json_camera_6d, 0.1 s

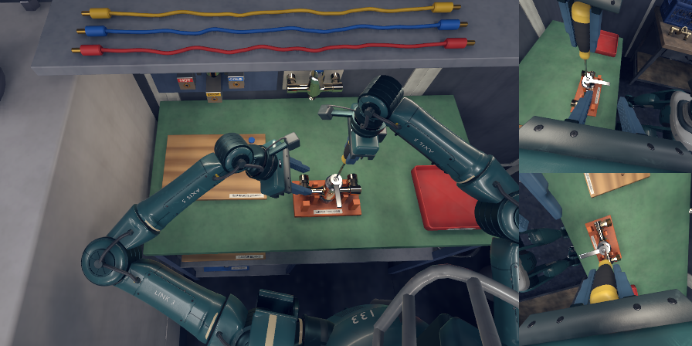R 215 -48 767, 0 41 91, 5 -91 41, 29. L 103 16 747, 73 26 63, 2 92 -40, 46. Base. Camera 994, 1 -40 -91
{"right": {"position": [0.215, -0.048, 0.767], "rotation": [-0.999, -0.043, 0.021, 0.048, -0.911, 0.410], "gripper": 0.029}, "left": {"position": [0.103, 0.016, 0.747], "rotation": [0.685, -0.307, -0.661, 0.022, 0.916, -0.402], "gripper": 0.046}, "base": [0.000, 0.000, 0.000]}

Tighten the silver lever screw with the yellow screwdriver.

{"right": {"position": [0.216, -0.049, 0.767], "rotation": [-0.896, 0.407, -0.177, -0.443, -0.817, 0.369], "gripper": 0.000}, "left": {"position": [0.103, 0.016, 0.747], "rotation": [0.684, -0.306, -0.662, 0.022, 0.916, -0.401], "gripper": 0.046}, "base": [0.000, 0.000, 0.000]}
